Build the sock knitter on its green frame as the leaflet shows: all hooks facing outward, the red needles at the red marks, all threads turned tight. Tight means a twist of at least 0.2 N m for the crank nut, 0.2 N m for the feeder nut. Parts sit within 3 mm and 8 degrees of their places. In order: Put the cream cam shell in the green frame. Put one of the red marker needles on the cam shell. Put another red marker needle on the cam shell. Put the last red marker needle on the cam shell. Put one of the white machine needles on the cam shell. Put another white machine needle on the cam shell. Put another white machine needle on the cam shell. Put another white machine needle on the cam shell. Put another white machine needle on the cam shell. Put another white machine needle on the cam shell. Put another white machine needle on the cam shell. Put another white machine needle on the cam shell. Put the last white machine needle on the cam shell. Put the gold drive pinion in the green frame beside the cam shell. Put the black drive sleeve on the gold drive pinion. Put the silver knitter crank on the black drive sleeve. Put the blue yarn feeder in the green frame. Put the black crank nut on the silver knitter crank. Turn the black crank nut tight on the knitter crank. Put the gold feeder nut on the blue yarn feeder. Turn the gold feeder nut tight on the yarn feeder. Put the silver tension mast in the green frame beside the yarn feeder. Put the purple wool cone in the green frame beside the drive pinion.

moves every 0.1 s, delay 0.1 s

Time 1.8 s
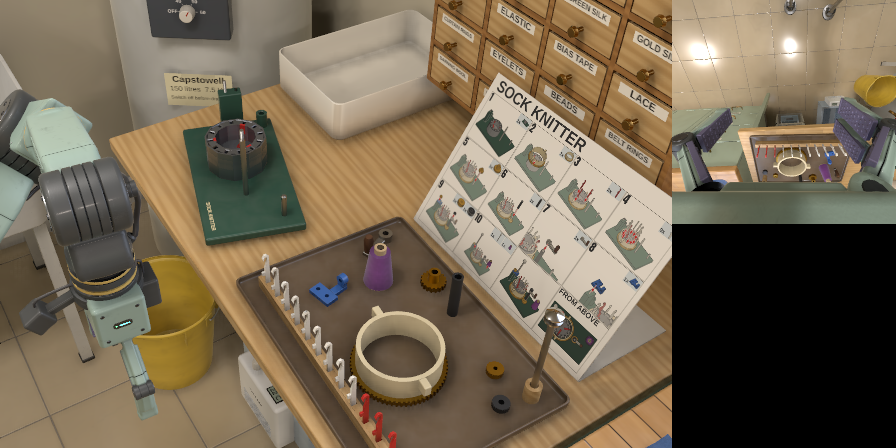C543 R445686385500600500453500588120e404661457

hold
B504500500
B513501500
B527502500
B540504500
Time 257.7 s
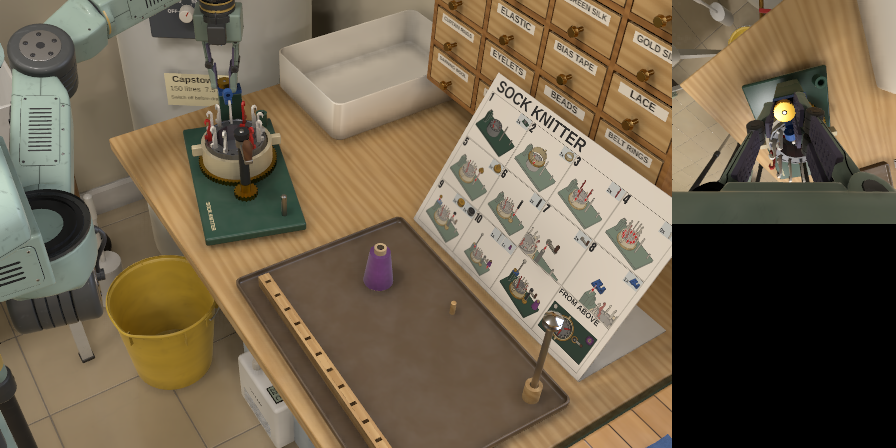C543 R448719582500600500598500482023e392670512

R501500501500512500500
hold
hold
R501500501500500500510
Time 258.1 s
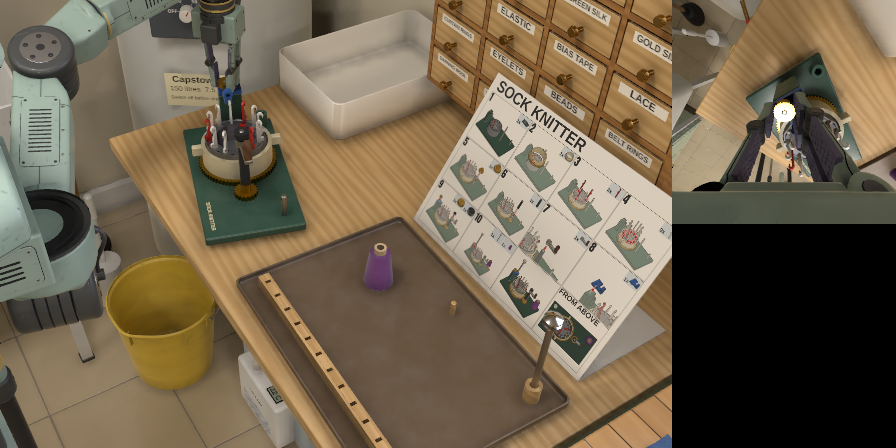C543 R448719582500600500596500472023e392670512

R501500501500500500508
hold
hold
R500500499500496500500
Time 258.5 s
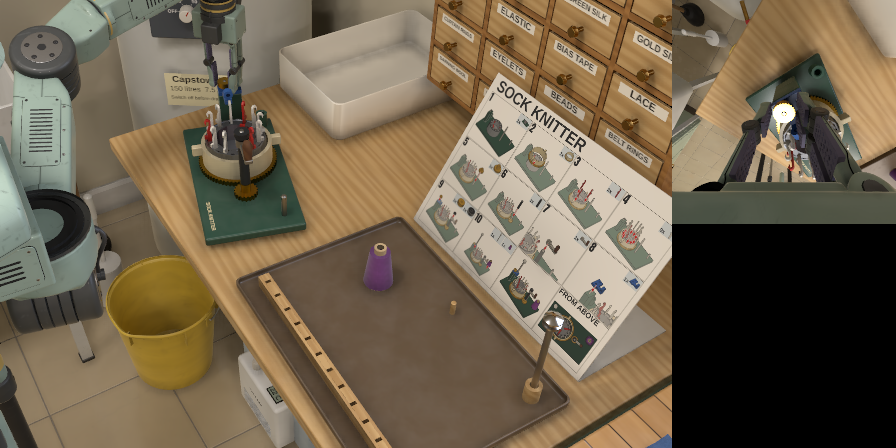C543 R448719582500600500596500472031e393670512

R500500500500477500500
R500500500500456500500
R501500500500446500500
R500500500500445500500
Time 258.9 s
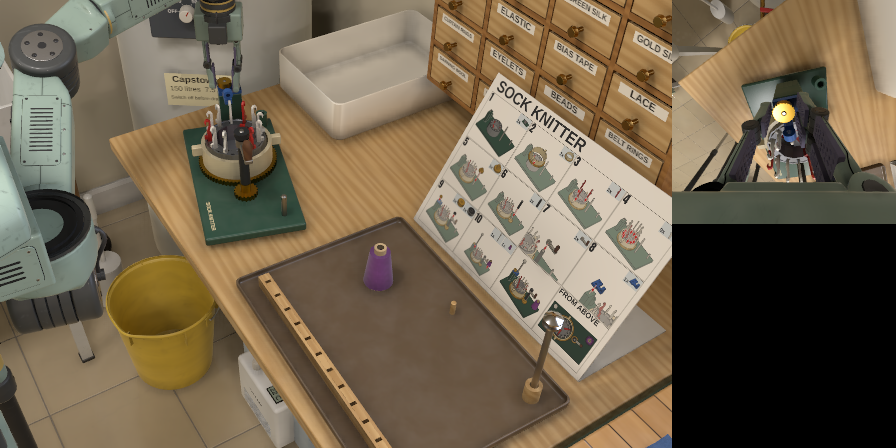C543 R448719582500600500597500524031e393669511

R500500500500444500500
R500500500500445500500
R500500500500445500500
R500500500500445500500
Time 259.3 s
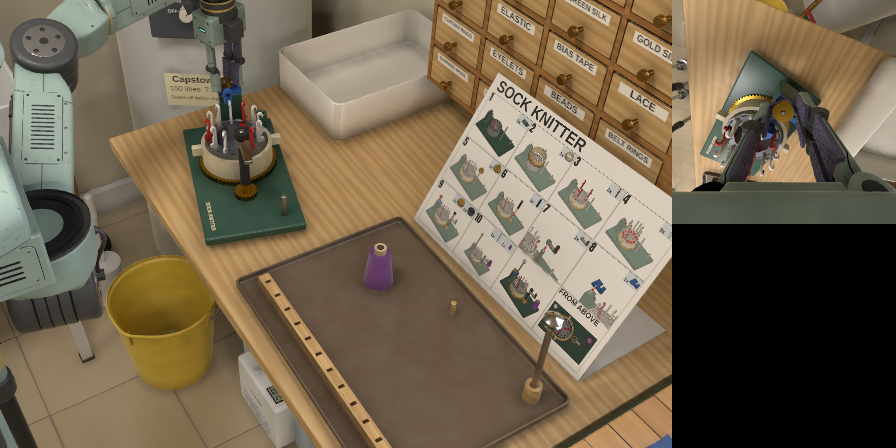C543 R448719582500600500548500588031e394666511

R500500500500445500500
R500499500500444500500
R500500500500445500500
R500500500500448500469
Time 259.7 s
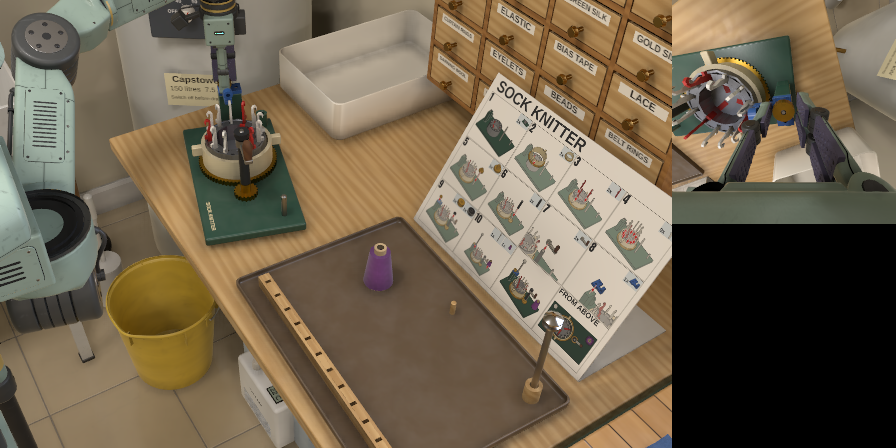C543 R448719582500600500469500595031e395663509

R500500500500468500500
R500500500500488500500
hold
hold
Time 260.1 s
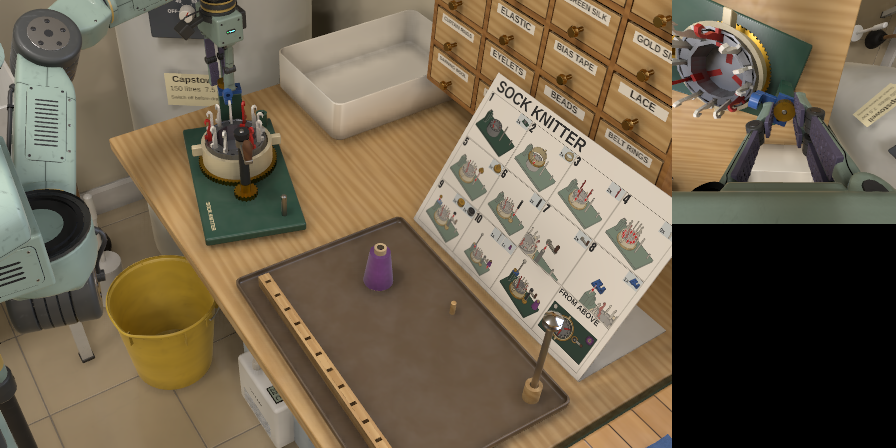C543 R448719582500600500443500582023e395662509

hold
R499500500500504500500
R499500500500523500500
R499500500500543500500
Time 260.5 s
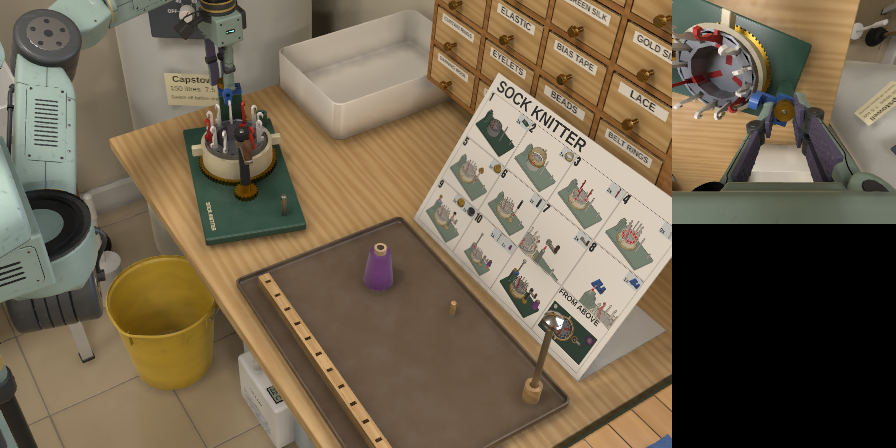C543 R448719582500600500455500589023e395662509

R499500500500553500500
R499500501500555500500
R500500501500555500500
R500500501501555500500
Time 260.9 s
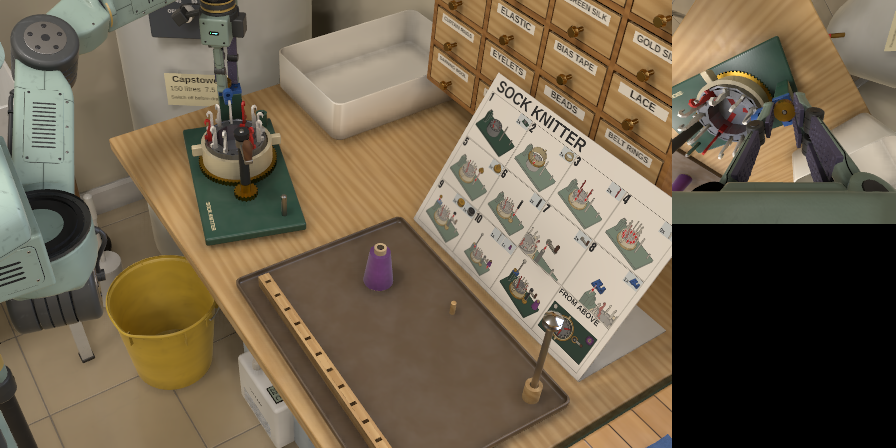C543 R448719582500600500533501594023e394665510

R500500501500555500500
R500500501500555500500
R500500501500556499500
R500500501500555499500
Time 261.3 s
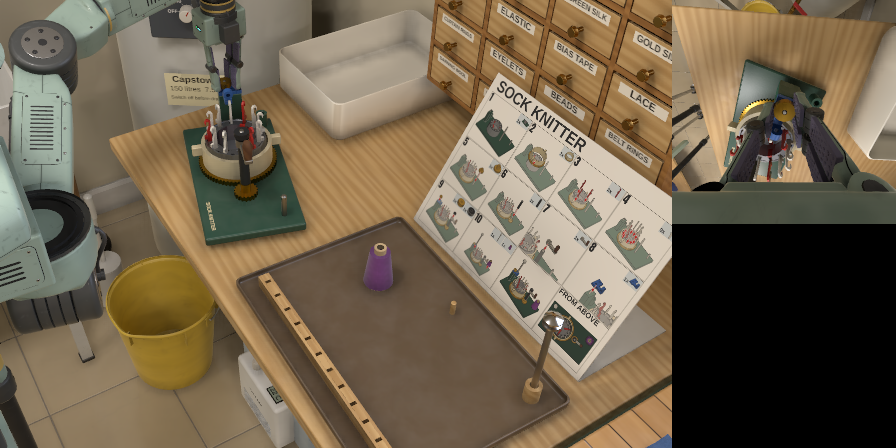C543 R448719582500600500591500541023e393668511

R501500501500556500500
R501500501501552500500
R501500501501532500500
R501500501500512500500
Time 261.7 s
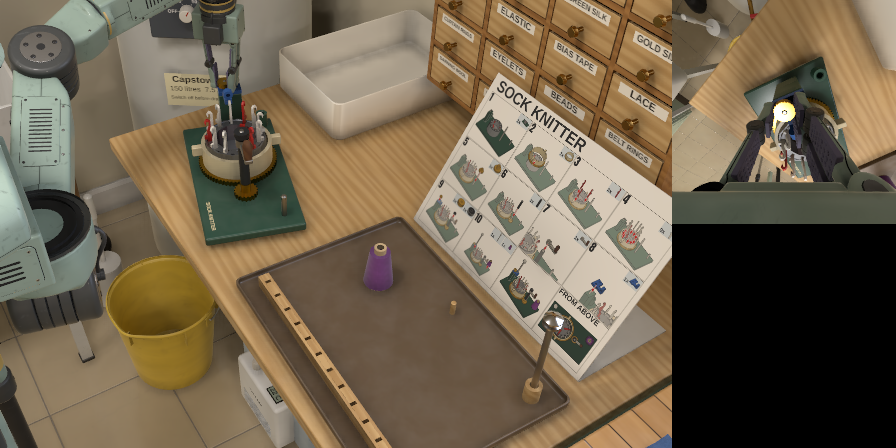C543 R448720582500600500597500474023e392670512

hold
hold
R501500501501500500510
R501500501501500500508
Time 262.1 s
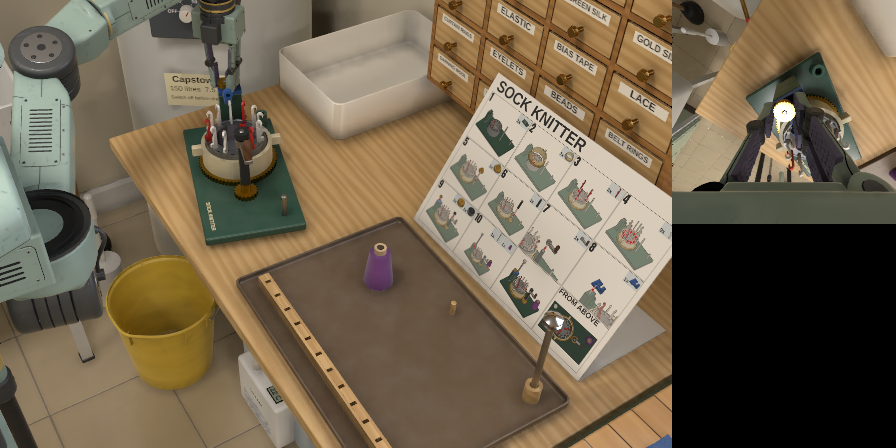C543 R448720582500600500596500472025e392670512

hold
hold
R501500500500496499500
R501500500500477499500
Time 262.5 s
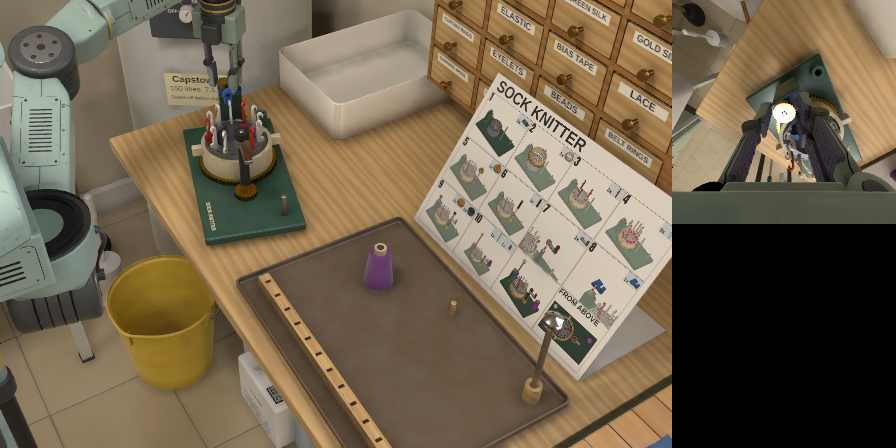C543 R448720582500600500597500474031e392670512

R500500500500457500500
R500499499500448500500
R500500499500445500500
R500500500500444500500
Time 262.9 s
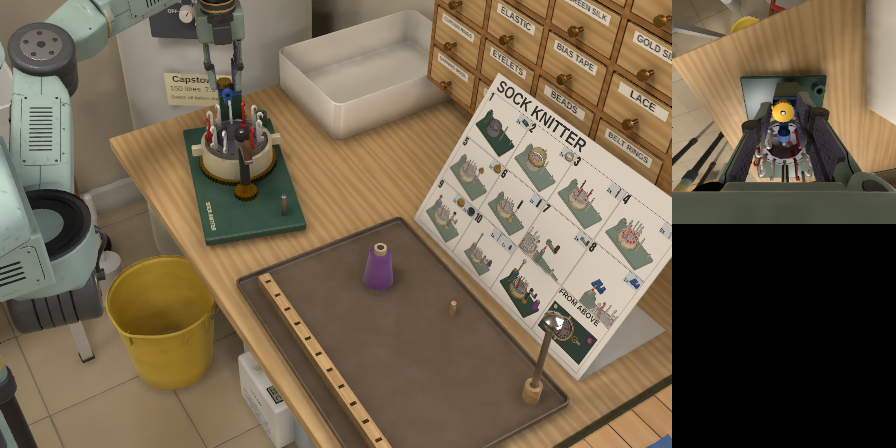C543 R448719582500600500590500543031e393668511

R500500501500444500500
R500500500500444500500
R500500499500445500500
R500500500500444500500
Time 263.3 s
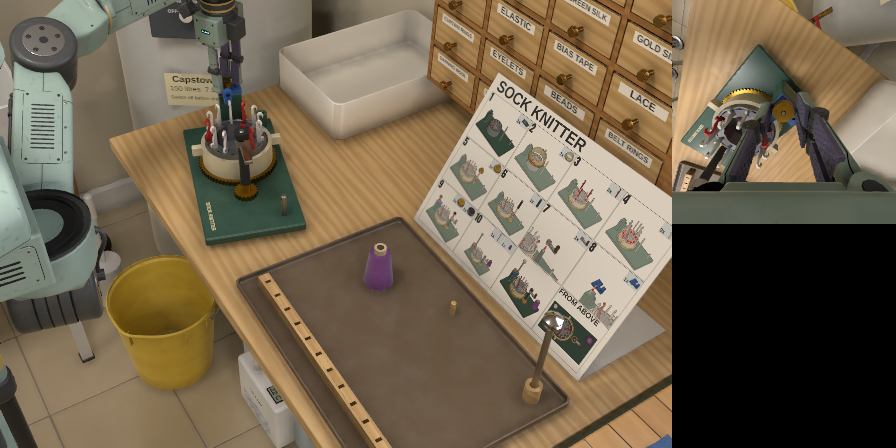C543 R448720582500600500529500596031e394665510

R500500500500445499500
R500500500500444500500
R499500500500449500469
R500499500500468500500
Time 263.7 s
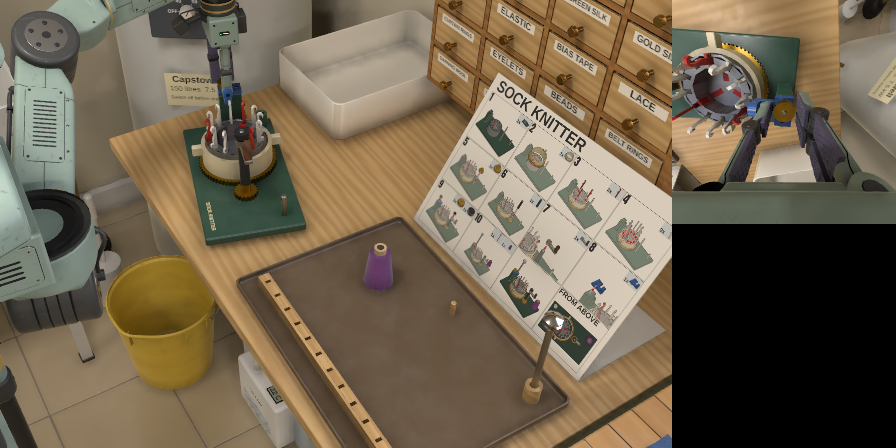C543 R448720582500600500460500592031e394663509

R500500500500488500500
hold
hold
hold
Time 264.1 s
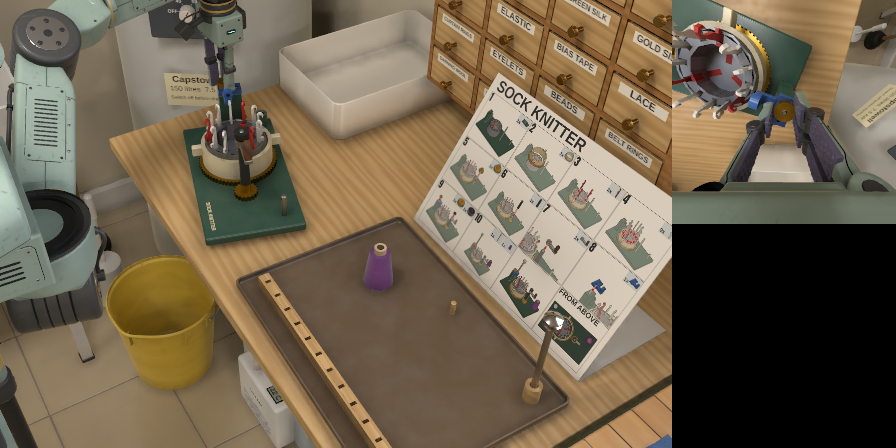C543 R448719582500600500443500582023e395662509

R500500501500504500500
R500500501500523500500
R500500501500544500500
R500500501500553500500
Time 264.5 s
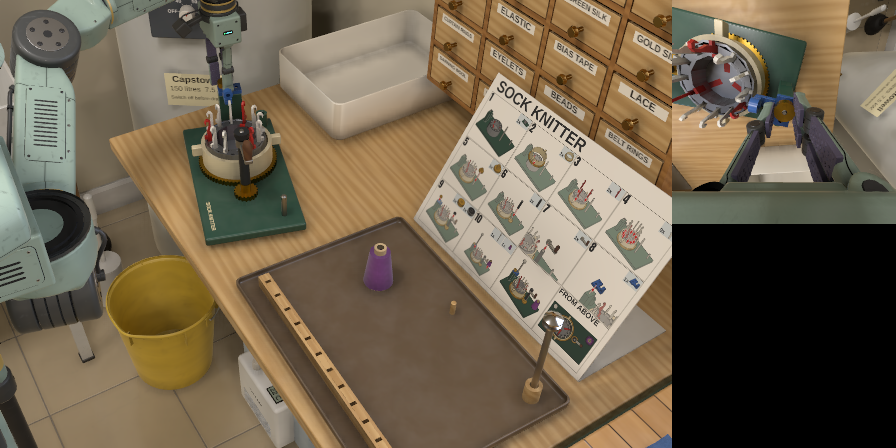C543 R448720582499600500472500596023e395663509

R500500501500555499500
R500500501500555499500
R500500501500556500500
R500500501500557500500
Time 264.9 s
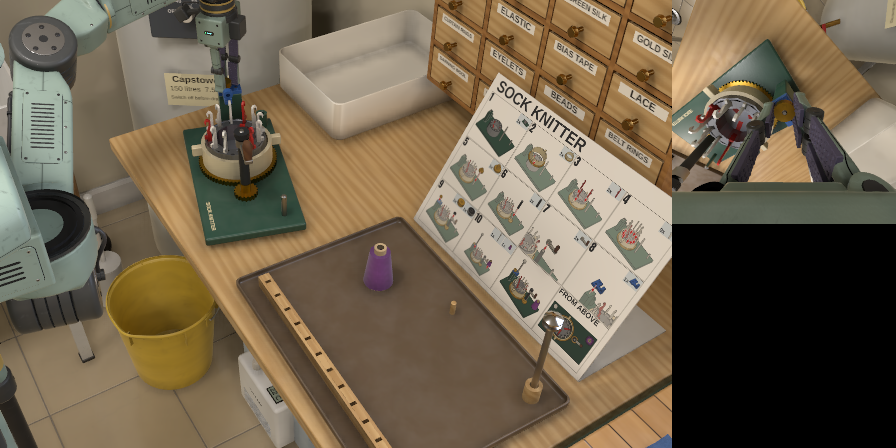C543 R448720582500600500550500586023e393666510

R500500501500557500500
R501500501500557500500
R501500501500556500500
R501500501500557500500
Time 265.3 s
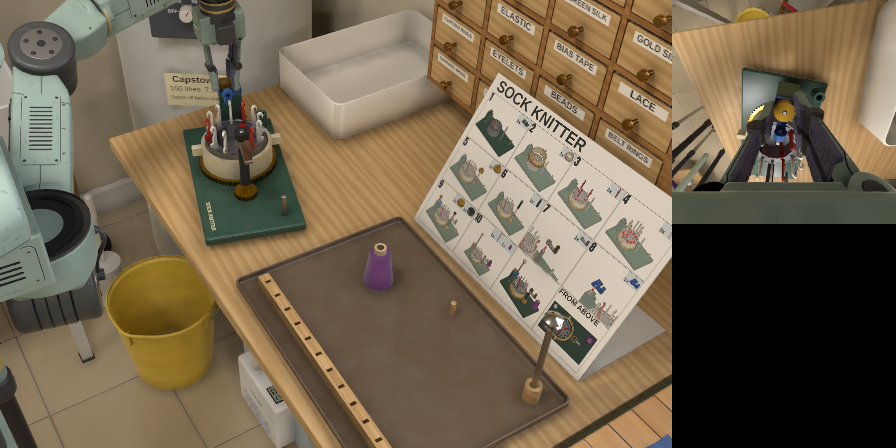C543 R448720582500600500598500521023e392669511

R501500501500552500500
R501500501500533500500
R501500501500513500500
hold
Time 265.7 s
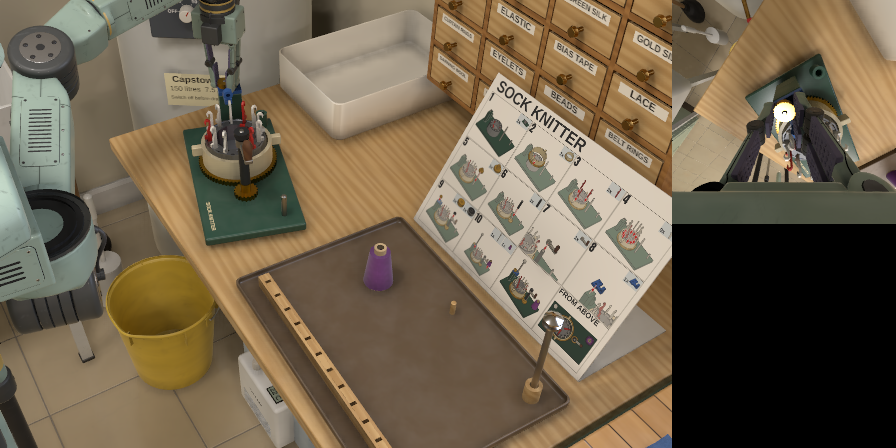C543 R448720582500600500596500473023e392670512

hold
R501500500500500500510
R501500500500500500509
hold
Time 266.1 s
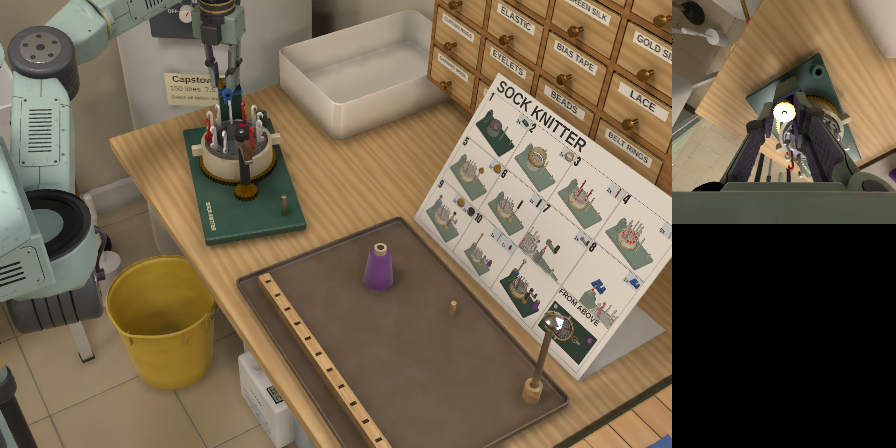C543 R448720582500600500596500473028e392670512

hold
R500500500500497500500
R500500500500478500500
R500500500500457500500
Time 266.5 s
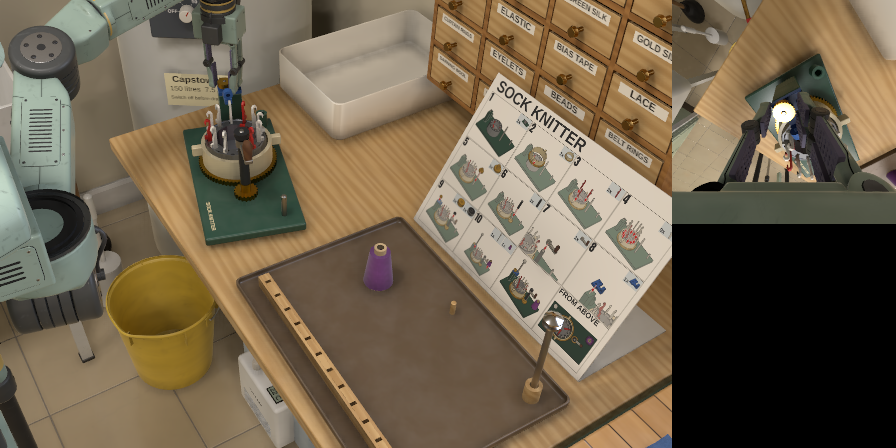C543 R448720582500600500599500485032e393670512

R500499500500446500500
R500500500500445500500
R500500500500444500500
R500500500500445500500
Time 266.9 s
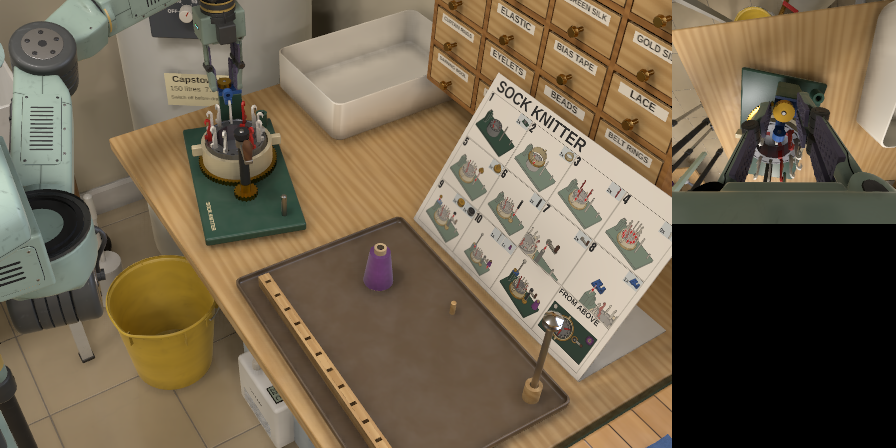C543 R448720582500600500579500562032e393668511

R500499500501446500500
R500500500500444500500
R500500500500445500500
R500500500500445500500
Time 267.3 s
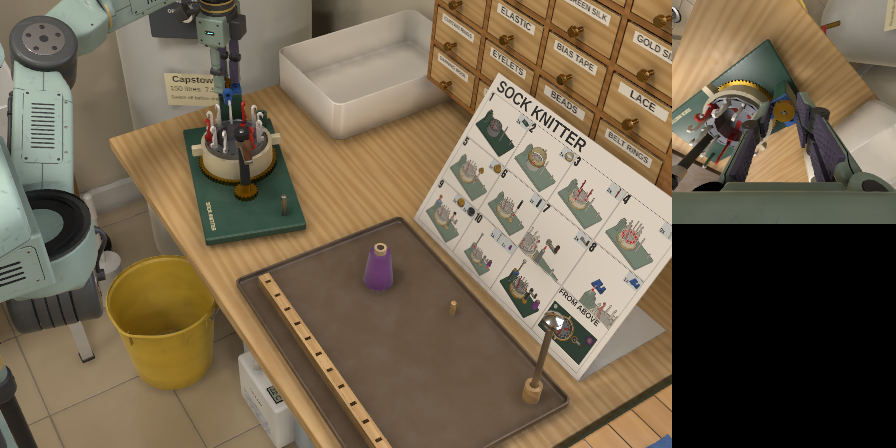C543 R448720582500600500509500600032e394665510

R500500500500445500500
R500500500500448500468
R500500500500468500500
R500500500500489500500
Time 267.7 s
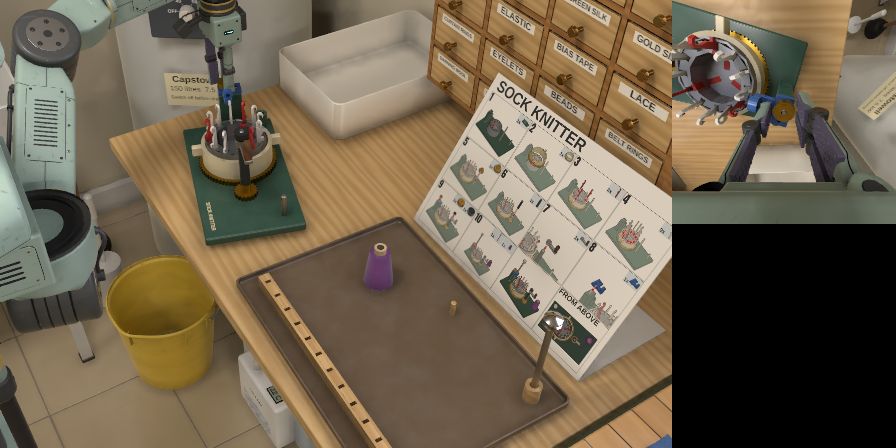C543 R448720582500600500444500583025e395662509

hold
R500500500500500500500
hold
R500500500500504500500
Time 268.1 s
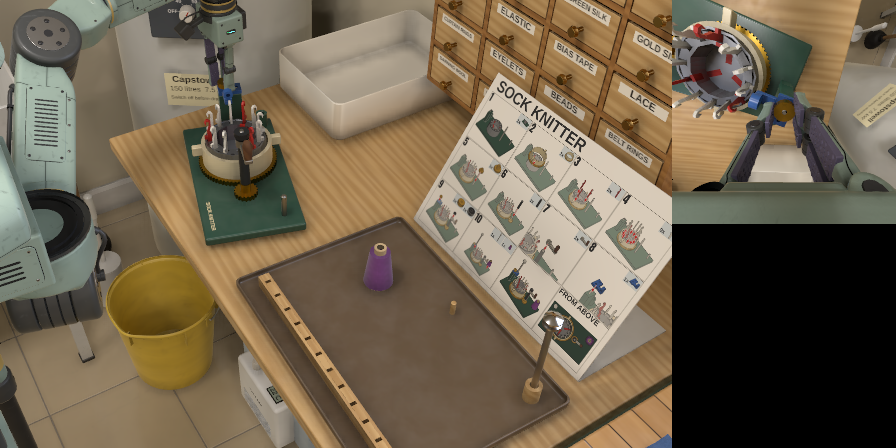C543 R448720582500600500443500582023e395662509

R500500500500523500500
R500500501500543500500
R499500501500552500500
R500500501500554500500
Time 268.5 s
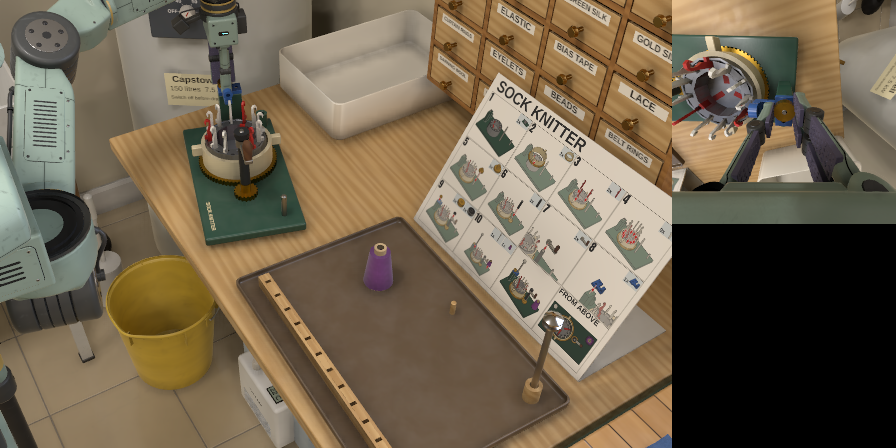C543 R448720582500600500493500600023e394664510

R500500501500555500500
R500500501500555500500
R500500501500555500500
R500500501500556500500
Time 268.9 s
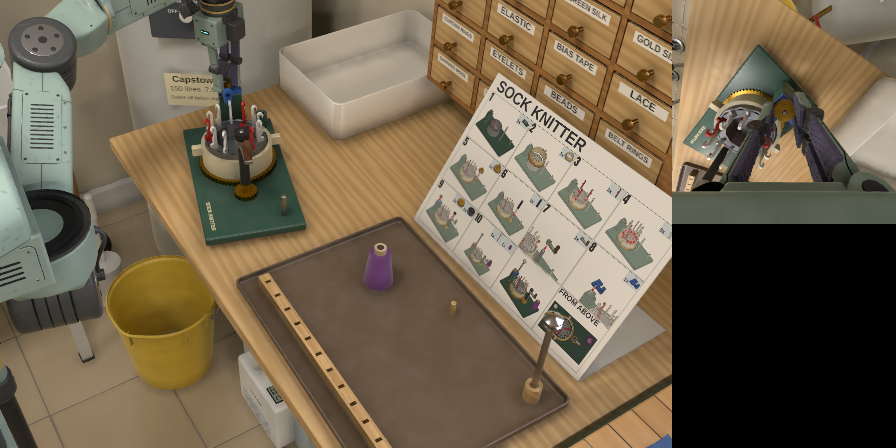C543 R448720582500600500568500573023e393667511

R500500501500555500500
R501500501500556500500
R501500501500555500500
R501500501500552500500
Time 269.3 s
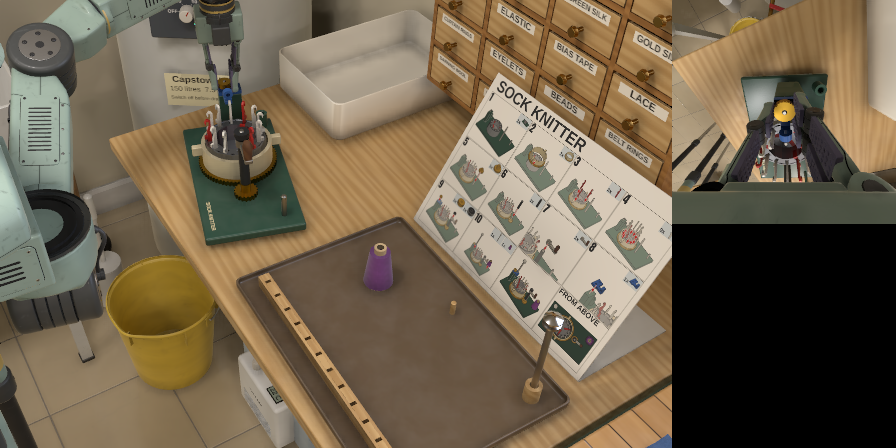C543 R448720582500600500600500501023e392669511

R501500501500533500500
R501500501500512500500
hold
hold
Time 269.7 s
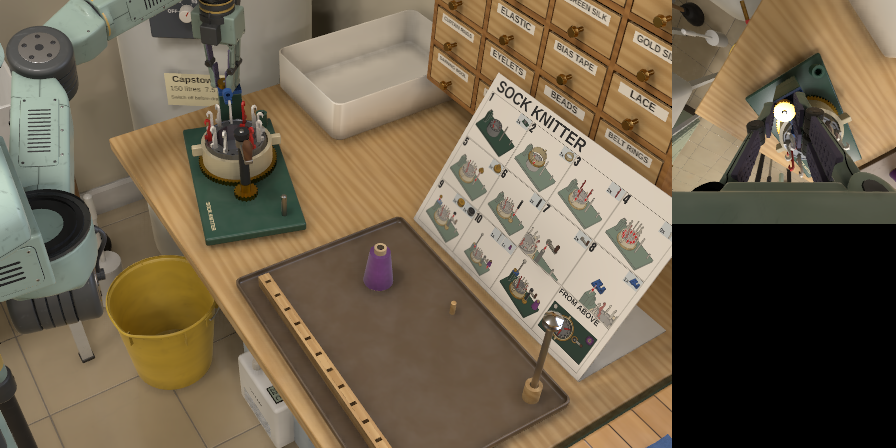C543 R448720582500600500596500472023e392670512

R501500501500500500510
R501500501500500500509
hold
hold
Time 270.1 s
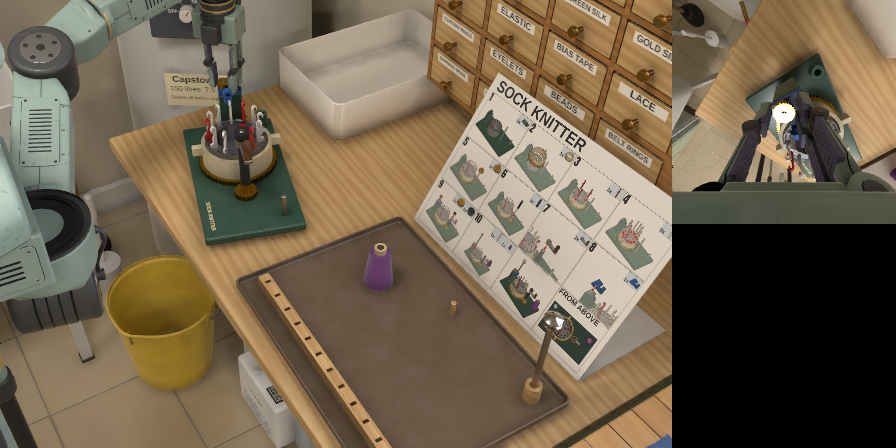C543 R448720582500600500596500472032e392671512

R500500500500496500500
R500500500500477500500
R500500500500456500500
R501500500500446500500
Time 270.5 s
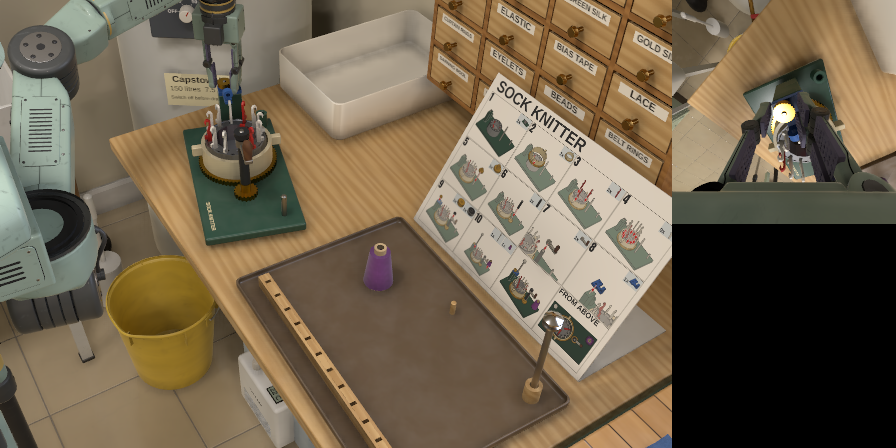C543 R448720582500600500600500505032e392670512

R500500499500446500500
R500500499500446500500
R500500500500445500500
R500499501500445500500
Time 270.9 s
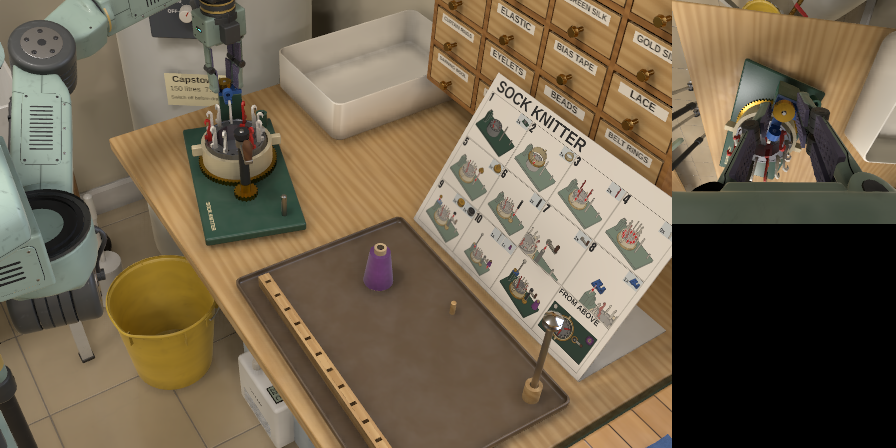C543 R448720582500600500565500576032e393667511

R500500500500445500500
R500500500500445500500
R500500500500444500500
R500500500500444500500
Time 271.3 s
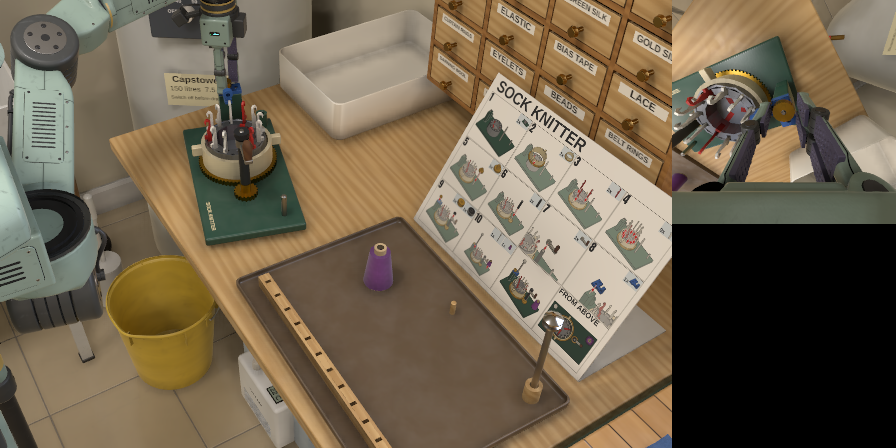C543 R448720582500600500489500599032e394664510

R500500500500448500468
R500500500500467500500
hold
hold
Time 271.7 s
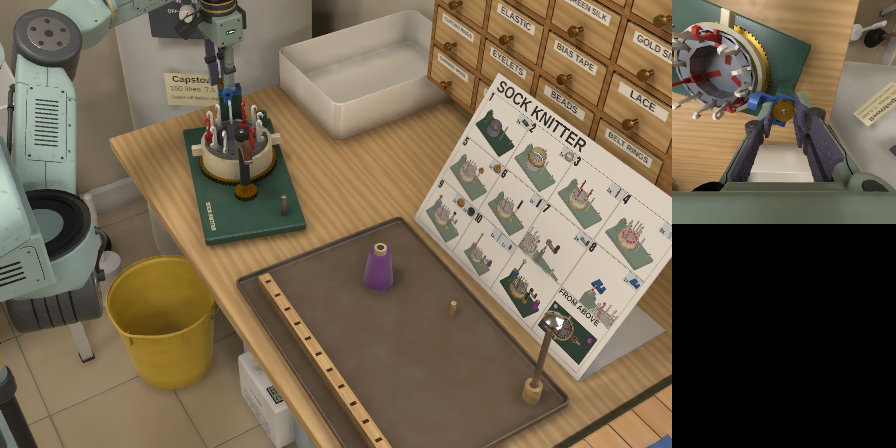C543 R448720582500600500443500582024e395662509

hold
hold
R500500500500504500500
R500500500500522500500
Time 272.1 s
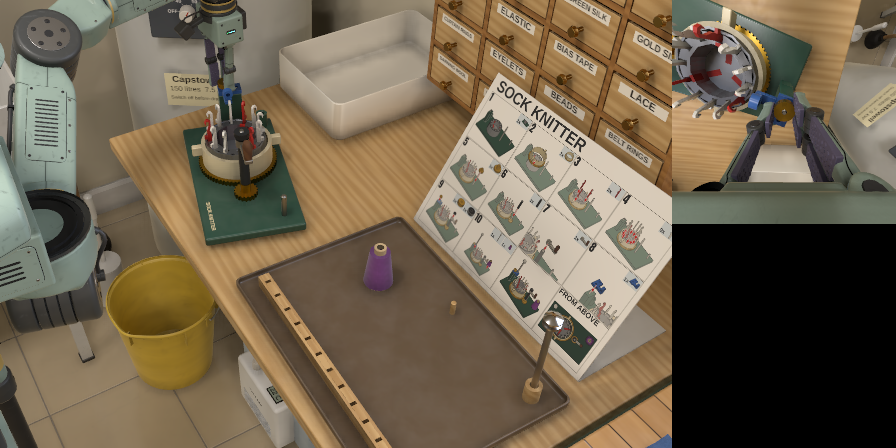C543 R448720582500600500445500583023e395662509

R499500500500543500500
R499500500500553500500
R499500500500556500500
R500500501500555500500
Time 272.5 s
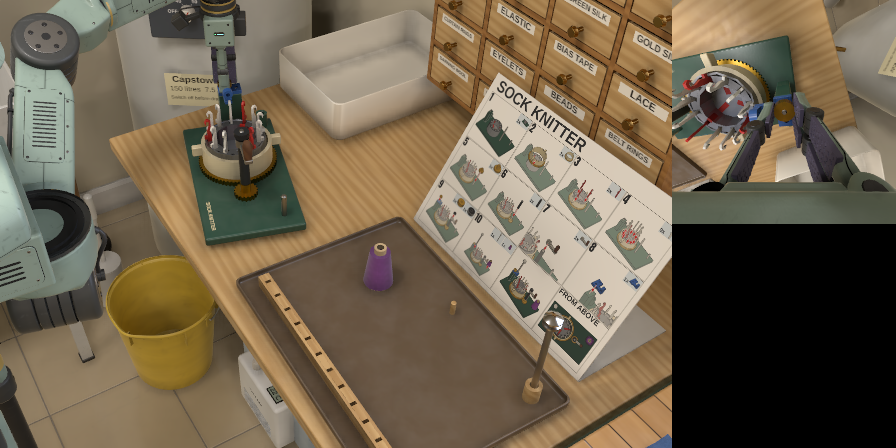C543 R448720582500600500513500599023e394665510

R500500501500555500500
R500500501500555500500
R500500501500556500500
R500500501500555500500
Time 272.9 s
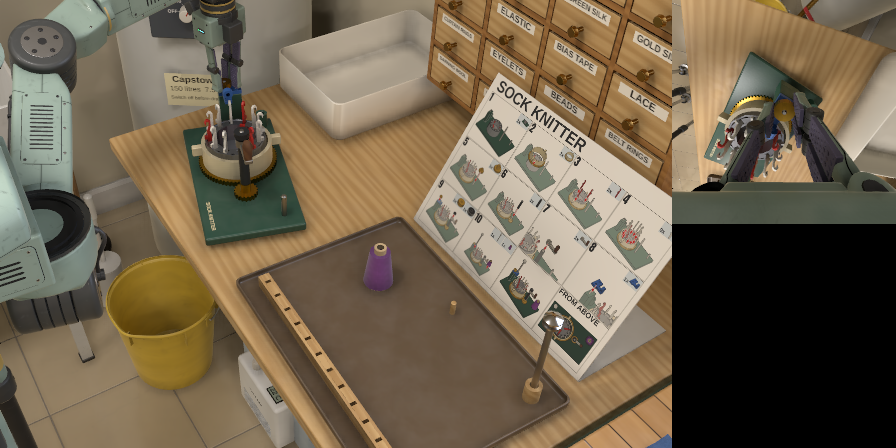C543 R448720582500600500581500558023e393668511

R500500501500555500500
R500500501500555500500
R501500501500552500500
R501500501500533500500
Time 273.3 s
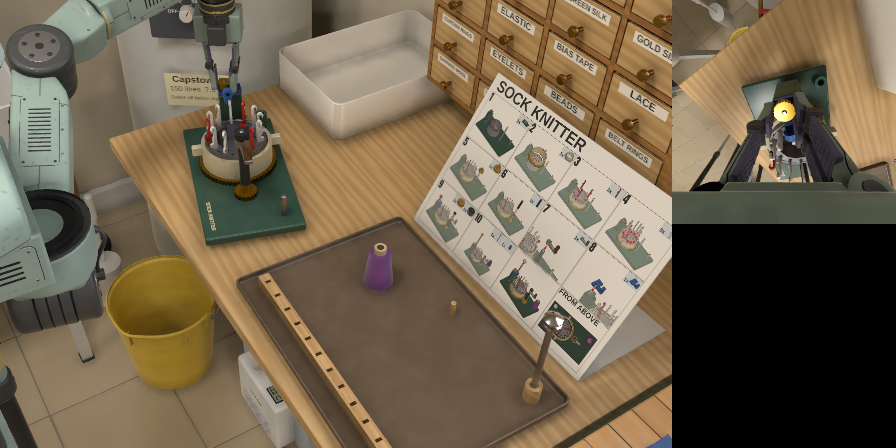C543 R448720582500600500598500483023e392670512

hold
R501500501500502500500
hold
hold
R501500501500500500510
